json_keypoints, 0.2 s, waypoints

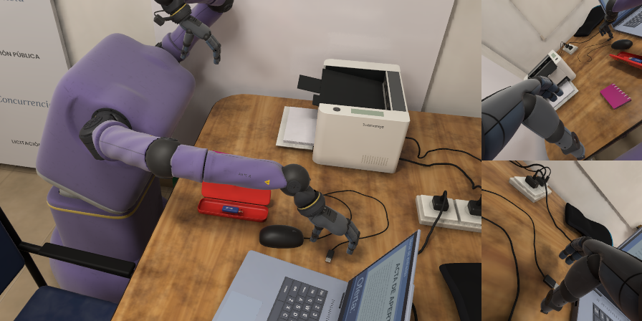R 843 -426 46, 5 -3 -100, 98 -18 5, 73, tips 16 -5 106, 26 84 107, 7 84 107. L 414 -1 287, 0 0 -100, -100 0 0, 83, tips 17 11 104, 26 -92 107, 7 -92 107. Camera 761 -1156 844, -15 77 -62, 98 19 0
{"right": {"points": [838.0, -421.9, 166.0, 797.6, -417.5, 43.8, 889.4, -434.0, 48.5], "thumb": [16.5, -4.7, 106.0], "index": [26.3, 84.3, 106.9], "middle": [7.2, 84.3, 106.9]}, "left": {"points": [413.8, -1.7, 406.7, 362.2, -1.4, 286.8, 464.8, -1.4, 286.6], "thumb": [16.8, 10.8, 104.2], "index": [26.3, -91.8, 106.6], "middle": [7.2, -91.8, 106.6]}}

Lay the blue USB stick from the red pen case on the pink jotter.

{"right": {"points": [824.4, -418.1, 200.7, 783.2, -413.9, 78.5, 876.8, -429.8, 83.3], "thumb": [16.6, -5.2, 106.2], "index": [26.3, 85.6, 106.8], "middle": [7.2, 85.6, 106.8]}, "left": {"points": [413.6, -1.5, 406.6, 362.2, -1.3, 286.7, 464.8, -1.3, 286.6]}}
